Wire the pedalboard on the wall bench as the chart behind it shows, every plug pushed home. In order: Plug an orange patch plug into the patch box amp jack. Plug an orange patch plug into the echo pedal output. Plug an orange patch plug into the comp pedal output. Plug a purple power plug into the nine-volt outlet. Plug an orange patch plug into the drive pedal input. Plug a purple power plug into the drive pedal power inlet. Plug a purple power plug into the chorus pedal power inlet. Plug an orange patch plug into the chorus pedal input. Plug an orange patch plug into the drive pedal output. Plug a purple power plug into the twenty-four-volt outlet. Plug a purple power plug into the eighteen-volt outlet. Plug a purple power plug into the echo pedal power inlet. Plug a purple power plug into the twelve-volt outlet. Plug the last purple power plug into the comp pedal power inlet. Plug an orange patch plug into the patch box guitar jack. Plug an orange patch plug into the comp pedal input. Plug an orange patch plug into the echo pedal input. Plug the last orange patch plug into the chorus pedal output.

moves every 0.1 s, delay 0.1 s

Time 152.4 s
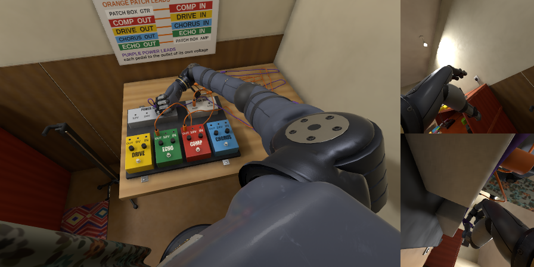C555 R452638370407534487513498401000t517537606i518556609m507545563r490543555l478542550e535596343 L368581265441550564534587464096t515512623i521394624m504394625r487393622l472396602e416617157 E458555

R503512503
R500512503
R498513503
R497513503
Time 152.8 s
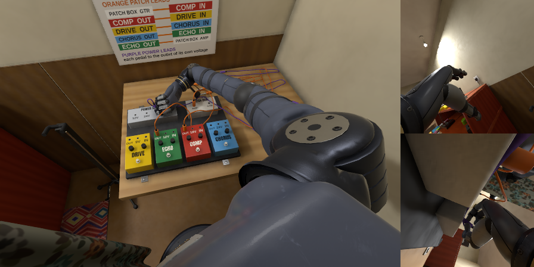C555 R451638370407534487513498401000t517537606i518556609m507545563r490543555l478542550e534596343 L368581265441550564534587464096t515512623i521394624m504394625r487393622l472396602e416617157 E458555

hold
hold
R502512502
R504512502 L499501503
